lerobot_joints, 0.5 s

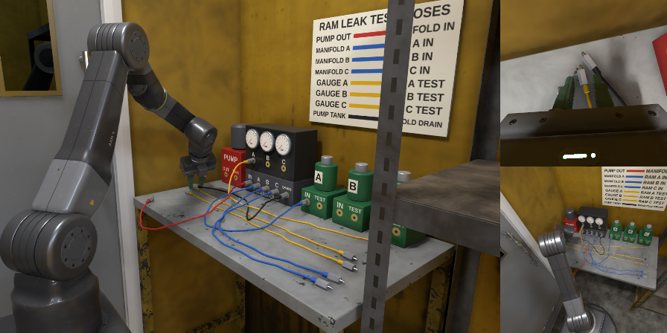R joints -35 40 75 29 42 -67, 566 372 29, 16 51 -85, 98 -14 11, 28. Torso joints 325. Base. Camera -31 -711 376, 59 77 -23, 79 -61 0
{"j1.pos": -34.9, "j2.pos": 40.3, "j3.pos": 74.8, "j4.pos": 29.0, "j5.pos": 41.8, "j6.pos": -66.6, "grip.pos": 25, "t1.pos": 325.2, "forward.pos": 0.0, "left.pos": 0.0, "turn_left.pos": 0.0}

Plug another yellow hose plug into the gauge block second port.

{"j1.pos": -35.3, "j2.pos": 41.8, "j3.pos": 74.1, "j4.pos": 29.2, "j5.pos": 41.2, "j6.pos": -66.8, "grip.pos": 0, "t1.pos": 325.2, "forward.pos": 0.1, "left.pos": 0.0, "turn_left.pos": 0.0}
